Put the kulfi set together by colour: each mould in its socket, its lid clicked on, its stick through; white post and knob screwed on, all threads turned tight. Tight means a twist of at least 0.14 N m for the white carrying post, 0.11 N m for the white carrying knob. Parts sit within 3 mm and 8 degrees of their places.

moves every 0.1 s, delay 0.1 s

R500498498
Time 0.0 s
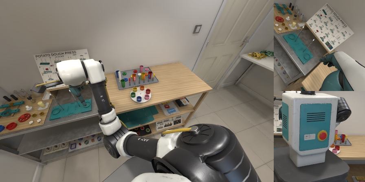C545 R427597338500600500439500580096t515488623i521606624m504606625r487607622l472604602e479613289 E462544

hold
Ri501500500r500489501l500498501
Ri502500500m501500500r500458494l502476507
Ri502500500m502500500r502437467l506446496
Rm502500500r503450448l507439468
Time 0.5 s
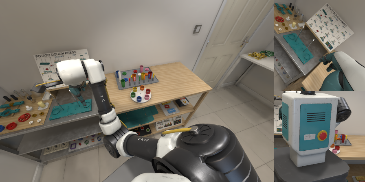C545 R428597338500600500439500580096t515488623i522605624m504606625r487589622l472597606e479613289 E462544

Rl505462455
Rl501489465
Rl500500486
Rr500501495l501500495
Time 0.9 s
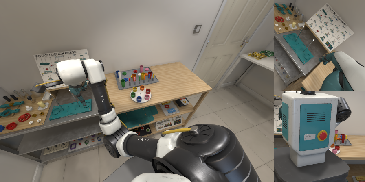C545 R428597338500600500439500580096t515488623i523606624m506606625r490540571l479538566e479613289 E462544

R500499499l501501497
R500500501501500499500r500500498l501500498
R501501505503501499500r500500499l500501499
R502501509505501498500
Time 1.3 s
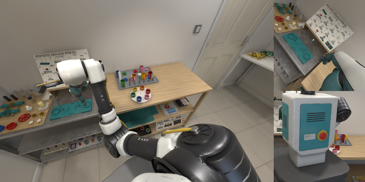C545 R428597338501600500440500580096t515488623i523606624m506606625r490540567l479538560e479613289 E462544

R504502513506501497500
R505503517508501495500
R507505522510502494500
R510505526512502492500
